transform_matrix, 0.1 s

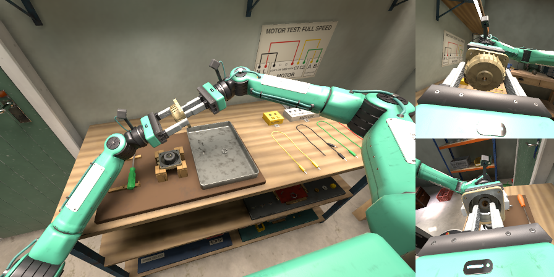R 600 -72 272, -16 94 -31, 99 16 0, 22. L 598 -54 265, 16 -94 30, -99 -17 0, 79. Base. Camera 136 -22 583, 71 -19 -68, -26 -97 0
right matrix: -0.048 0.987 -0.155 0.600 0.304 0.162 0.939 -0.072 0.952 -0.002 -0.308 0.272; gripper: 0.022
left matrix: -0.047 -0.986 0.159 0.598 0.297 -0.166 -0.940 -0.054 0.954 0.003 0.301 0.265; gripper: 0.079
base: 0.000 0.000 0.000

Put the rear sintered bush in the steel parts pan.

right matrix: -0.048 0.987 -0.154 0.598 0.304 0.161 0.939 -0.058 0.952 -0.001 -0.307 0.267
left matrix: -0.048 -0.986 0.159 0.597 0.297 -0.166 -0.940 -0.054 0.954 0.002 0.301 0.265; gripper: 0.069
